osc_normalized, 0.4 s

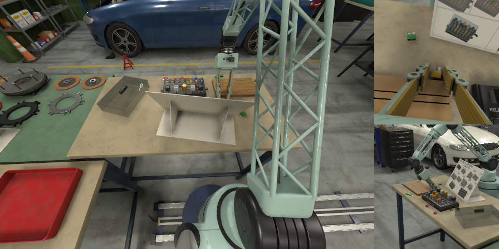R 662 -55 29, -62 2 -79, 4 100 0, 42. Camera 52 207 583, 58 -3 -82, -4 -100 0

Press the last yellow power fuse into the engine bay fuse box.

[0.004, 0.000, 0.001, 0.000, -0.001, 0.000, 0.72]
